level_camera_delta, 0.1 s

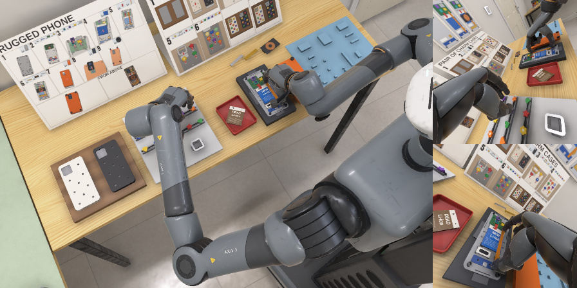R 149 1104 631, -2 100 4, -38 -5 92, 48, tips 16 2 123, 28 90 125, 6 44 75, -13 40 67. L -126 1043 532, 12 98 14, -38 17 -91, 21, tips 17 -28 123, 25 -66 125, 6 -65 125, -14 -66 121. Base. Camera 1147, -3 93 38, 100 3 0

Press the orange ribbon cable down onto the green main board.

R500500500500500500501t501500500i500500500m500500500r500500500 L500500500500500500501t500500500i500500500m500500500r500500500
